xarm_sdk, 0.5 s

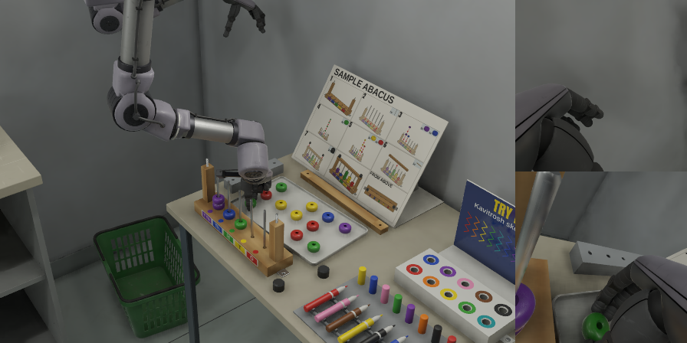R 258 -162 21, 0 0 -100, 42 91 0, 29, tips 15 24 124, 22 68 126, 5 68 125, -11 40 66, -27 38 59. L 425 338 290, 0 0 -100, -100 0 0, 96, tips 15 12 123, 26 -105 124, 5 -106 125, -16 -106 122, -40 -102 103. Base. Camera -230 -1516 1073, 29 78 -55, 93 -36 0
right.set_servo_cartesian([258.4, -162.1, 20.5, 179.9, -0.3, 155.3])
right.set_gripper_position(259)
right.move_thumb(15.3, 24.1, 124.5)
right.move_index(22.4, 68.3, 125.7)
right.move_middle(5.0, 68.4, 125.4)
right.move_ring(-11.3, 40.3, 66.1)
right.move_little(-27.1, 37.8, 59.1)
left.set_servo_cartesian([425.3, 337.5, 290.1, -180.0, 0.0, -90.0])
left.set_gripper_position(850)
left.move_thumb(15.0, 12.0, 123.1)
left.move_index(25.9, -105.4, 124.4)
left.move_middle(5.0, -106.2, 125.3)
left.move_ring(-16.1, -106.3, 121.7)
left.move_little(-39.7, -102.0, 103.2)
base.move(0.0, 0.0, 0.0)

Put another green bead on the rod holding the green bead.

right.set_servo_cartesian([258.0, -162.3, 26.6, 179.9, -0.3, 155.3])
right.set_gripper_position(98)
right.move_thumb(16.1, 35.5, 121.7)
right.move_index(22.3, 61.3, 123.7)
right.move_middle(5.0, 63.0, 123.5)
right.move_ring(-11.3, 40.3, 63.6)
right.move_little(-27.1, 37.8, 57.1)
